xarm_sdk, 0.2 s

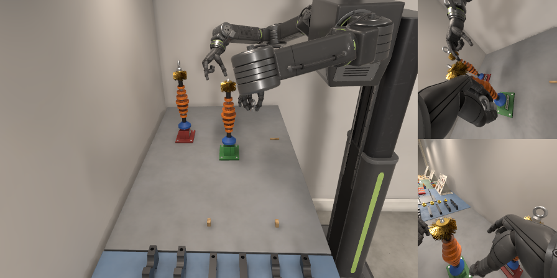R 462 -175 300, -29 50 -82, 87 50 0, 47, tips 13 -1 105, 12 79 106, 6 36 62, -8 34 55, -18 33 50. L 324 -16 231, 0 0 -100, -70 71 0, 15, tips 13 -24 104, 18 -51 105, 4 -52 105, -10 -46 102, -23 -72 92. Base. Camera 412 975 663, 7 -87 -49, -100 -5 -4
right.set_servo_cartesian([461.7, -175.0, 300.1, -179.9, -35.1, 119.7])
right.set_gripper_position(492)
right.move_thumb(12.9, -1.4, 104.8)
right.move_index(12.5, 79.2, 105.7)
right.move_middle(5.6, 36.4, 62.4)
right.move_ring(-8.5, 33.9, 55.3)
right.move_little(-18.0, 32.9, 49.7)
left.set_servo_cartesian([324.0, -15.5, 231.4, -179.9, 0.0, -135.2])
left.set_gripper_position(156)
left.move_thumb(13.0, -24.1, 103.9)
left.move_index(17.6, -51.2, 105.1)
left.move_middle(3.7, -51.8, 105.3)
left.move_ring(-10.1, -45.5, 102.2)
left.move_little(-23.0, -71.6, 91.8)
base.move(0.0, 0.0, 0.0)

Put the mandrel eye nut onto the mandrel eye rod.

right.set_servo_cartesian([461.8, -175.0, 300.2, -179.9, -35.1, 119.6])
right.set_gripper_position(494)
right.move_thumb(13.0, -1.1, 104.8)
right.move_index(12.4, 79.2, 105.7)
right.move_middle(5.6, 36.6, 61.8)
right.move_ring(-8.5, 33.8, 55.5)
right.move_little(-17.8, 32.9, 49.8)
left.set_servo_cartesian([349.1, -9.3, 263.4, -180.0, 0.5, -122.7])
left.set_gripper_position(3)
left.move_thumb(13.2, -33.2, 101.3)
left.move_index(17.0, -45.8, 103.3)
left.move_middle(4.0, -47.7, 103.5)
base.move(0.0, 0.1, 0.0)
